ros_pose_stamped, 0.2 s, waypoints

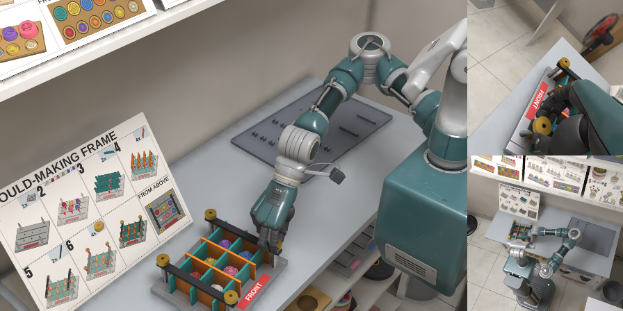R 319 129 93, 0 -1 -100, -14 99 -1, 18, tips 15 32 123, 24 65 125, 5 65 124, -10 41 57, -22 41 51. Base. Camera -220 868 1034, 53 -59 -61, -75 -66 -1
pose: {position: {x: 0.3187, y: 0.1288, z: 0.0933}, orientation: {x: -0.070, y: 0.998, z: -0.006, w: 0.001}}
gripper: {position: 0.0182}
thumb: {thumb_x: 0.0154, thumb_y: 0.0317, thumb_z: 0.1233}
index: {index_x: 0.0241, index_y: 0.0647, index_z: 0.1249}
middle: {middle_x: 0.0050, middle_y: 0.0650, middle_z: 0.1243}
ring: {ring_x: -0.0095, ring_y: 0.0414, ring_z: 0.0568}
little: {little_x: -0.0216, little_y: 0.0412, little_z: 0.0513}
base: {forward: 0.0000, left: 0.0000, turn_left: 0.000}

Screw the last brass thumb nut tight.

pose: {position: {x: 0.3180, y: 0.1294, z: 0.0931}, orientation: {x: 0.100, y: 0.995, z: -0.006, w: -0.001}}
gripper: {position: 0.0032}
thumb: {thumb_x: 0.0182, thumb_y: 0.0582, thumb_z: 0.1118}
index: {index_x: 0.0211, index_y: 0.0506, index_z: 0.1199}
middle: {middle_x: 0.0060, middle_y: 0.0520, middle_z: 0.1183}
ring: {ring_x: -0.0101, ring_y: 0.0420, ring_z: 0.0562}
little: {little_x: -0.0216, little_y: 0.0421, little_z: 0.0503}
base: {forward: 0.0001, left: -0.0001, turn_left: 0.000}
